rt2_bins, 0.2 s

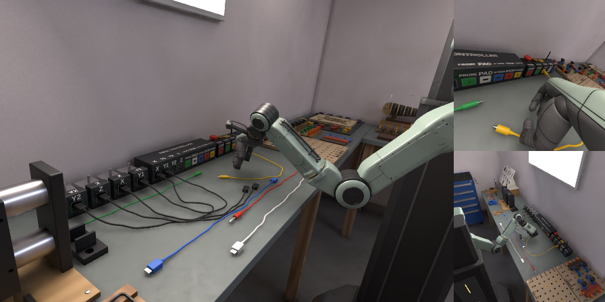R 209 -626 39, 11 -16 -98, -81 -58 0, 8, tips 22 37 128, 24 76 130, 8 52 89, -13 49 80. Base. Camera 1017 -127 425, -78 -53 -33, -58 81 9

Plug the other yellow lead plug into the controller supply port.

0 145 137 122 126 127 141 236 128 128 128 128 128 128 128 128 128 128 128 128 128 128 128
